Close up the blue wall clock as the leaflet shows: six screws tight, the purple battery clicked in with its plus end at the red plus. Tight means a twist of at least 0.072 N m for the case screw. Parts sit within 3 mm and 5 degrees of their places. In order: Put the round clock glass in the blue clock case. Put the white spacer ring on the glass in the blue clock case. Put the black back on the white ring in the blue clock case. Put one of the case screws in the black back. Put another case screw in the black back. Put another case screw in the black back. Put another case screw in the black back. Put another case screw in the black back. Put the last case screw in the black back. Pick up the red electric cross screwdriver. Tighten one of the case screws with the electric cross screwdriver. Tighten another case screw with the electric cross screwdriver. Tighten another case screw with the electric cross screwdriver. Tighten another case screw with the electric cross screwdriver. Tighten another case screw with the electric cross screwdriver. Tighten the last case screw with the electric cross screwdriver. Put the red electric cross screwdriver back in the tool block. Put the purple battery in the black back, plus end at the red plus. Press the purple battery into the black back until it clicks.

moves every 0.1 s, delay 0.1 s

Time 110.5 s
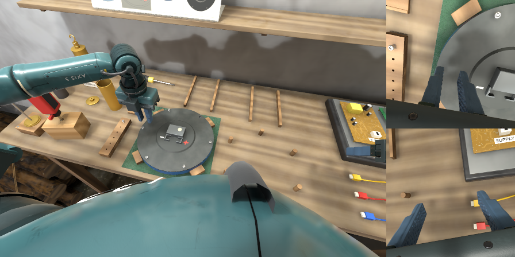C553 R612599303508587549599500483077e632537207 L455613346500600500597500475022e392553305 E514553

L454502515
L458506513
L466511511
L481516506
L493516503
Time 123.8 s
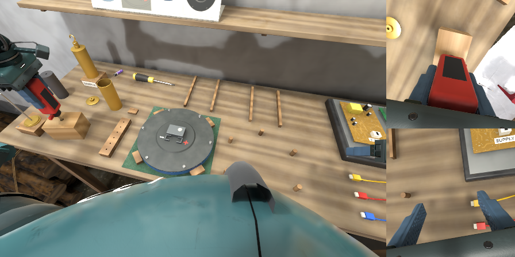C554 R612599303508587549599500483077e632537207 L389590345500600500501500400042e370536272 E514553

L500467500
L501461501
L504461501
L510465499
L525479496
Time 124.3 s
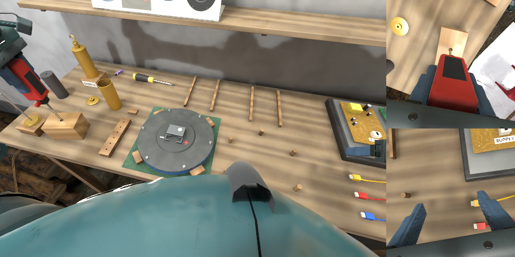C554 R612599303508587549599500483077e632537207 L390572345500600500501500400042e371535275 E514553

L540494495
L547500494
L548501494
Re501500500 L547501493e507500517
L548502493500500500500e509499519
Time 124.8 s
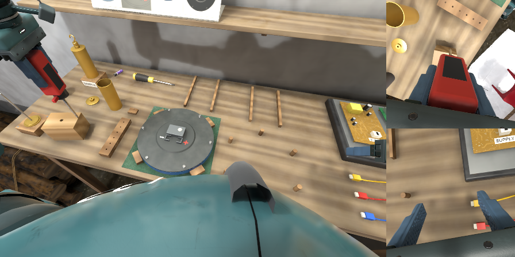C554 R612599303508587549599500483077e632537207 L412570342500600500501500400042e374537282 E514553

L548501494
L547502494
L547502494500500500500
L548501493
L547501493
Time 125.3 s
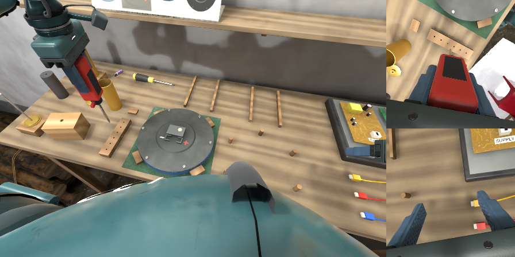C554 R612599303508587549599500483077e632538207 L439571338500600500501500400042e383538297 E514553

L547501494e523500529
L548501494
L548501494
L548502494e532493528
Re500499500 L547501494e533490525
